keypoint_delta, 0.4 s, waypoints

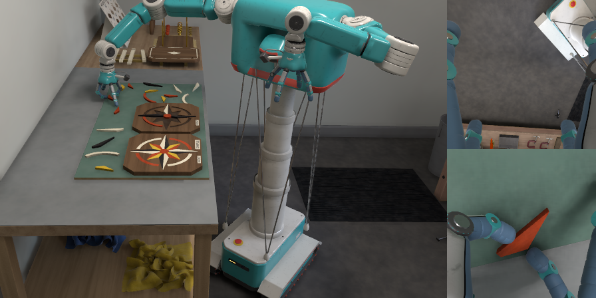R -453 781 1753, 0 100 1, -86 0 -51, 19, tips 0 -16 111, 91 0 113, 0 16 111, -92 0 112. L 225 501 1238, 0 100 0, -82 0 57, 126, tips 0 73 123, 73 0 123, 0 -73 123, -73 0 123. Base. Camera 793, 3 50 87, 100 -5 0

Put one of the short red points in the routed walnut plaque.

R500500500484499490516499509t500507500i505500496m500493501r496500496 L500500500 B500500500
